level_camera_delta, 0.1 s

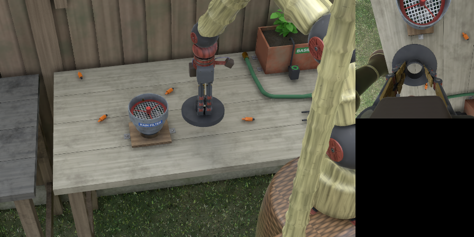R 77 1160 1311, 1 100 1, -9 -1 100, 54. Camera 1316, 0 68 73, 100 1 0

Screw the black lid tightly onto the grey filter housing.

R468478503499454500486
